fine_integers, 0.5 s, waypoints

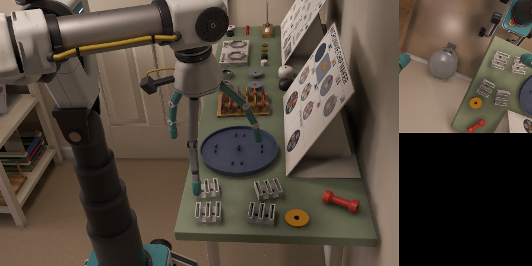R 388 -349 1169, 3 5 -100, 16 99 6, 175, tips 0 -96 200, 83 48 200, -83 48 200. Base. Camera 477 -1017 1680, -13 81 -57, 99 9 -9
38802,-34885,116918,2476,30998,848,17490,0,-9618,19958,8320,4795,19963,-8320,4797,19962,0,0,0

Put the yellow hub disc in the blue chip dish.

39202,-39401,113268,5968,30309,2806,17490,0,-9617,19958,8319,4794,19963,-8318,4795,19963,-2,1,0
